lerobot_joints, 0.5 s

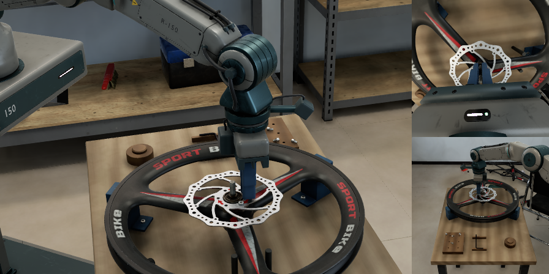R joints 17 67 8 44 -9 70 -42, 742 -167 109, -1 0 -100, 52 -85 0, 7. Torso joints 554. Camera 1099 -1018 745, -39 77 -50, 90 42 -5
{"j1.pos": 16.6, "j2.pos": 66.6, "j3.pos": 8.4, "j4.pos": 44.5, "j5.pos": -8.6, "j6.pos": 69.8, "j7.pos": -41.8, "grip.pos": 7, "t1.pos": 553.8}

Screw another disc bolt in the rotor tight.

{"j1.pos": 15.3, "j2.pos": 66.6, "j3.pos": 5.0, "j4.pos": 44.2, "j5.pos": -5.6, "j6.pos": 69.9, "j7.pos": -24.9, "grip.pos": 21, "t1.pos": 553.8}
